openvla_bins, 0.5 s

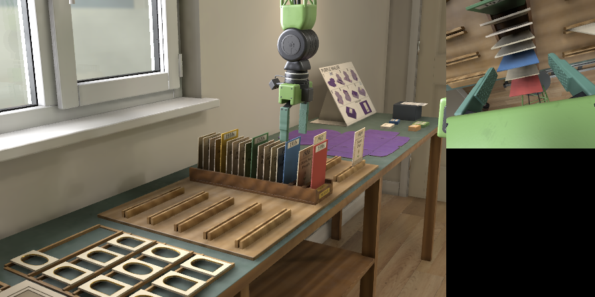R 196 -44 1432, -1 97 26, 56 -21 80, 104. Camera 489, -2 -97 -24

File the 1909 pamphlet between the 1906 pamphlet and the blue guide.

186 99 178 127 129 126 255
